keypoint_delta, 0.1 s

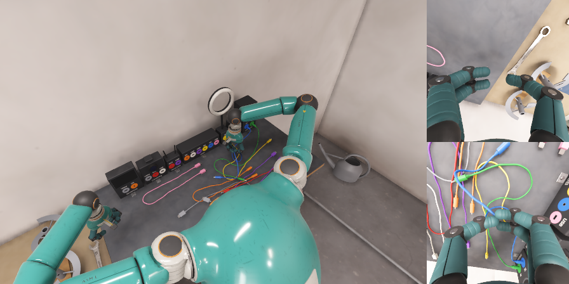R 58 877 774, 0 100 0, -78 0 62, 0, tips 0 -7 130, 12 4 131, -12 4 132. L -463 848 367, -11 99 6, -52 -1 -85, 24, tips 0 21 130, 12 -20 131, -12 -20 131. Base. Camera 994, -4 72 69, 100 6 0

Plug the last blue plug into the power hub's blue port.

R528524510t500510493i500492495m500491494 L500500500497499496502499504t500500500i500500500m500500500 B500500500
